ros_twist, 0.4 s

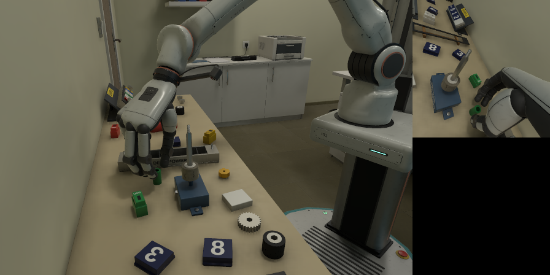R 722 -171 47, 0 0 -100, 95 32 0, 31, tips 22 40 177, 34 92 178, 9 92 178, -14 60 82, -32 58 74. Camera 982 350 366, -57 -72 -40, -78 62 -1

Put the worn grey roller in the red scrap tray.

twist: {linear: {x: -0.002, y: 0.006, z: 0.209}, angular: {x: 0.00, y: 0.00, z: 0.00}}
gripper: {position: 0.053}
thumb: {thumb_x: 0.000, thumb_y: -0.014, thumb_z: 0.001}
index: {index_x: 0.000, index_y: 0.015, index_z: 0.001}
middle: {middle_x: -0.002, middle_y: 0.017, middle_z: 0.002}
ring: {ring_x: 0.001, ring_y: -0.007, ring_z: 0.017}
little: {little_x: 0.003, little_y: -0.007, little_z: 0.011}
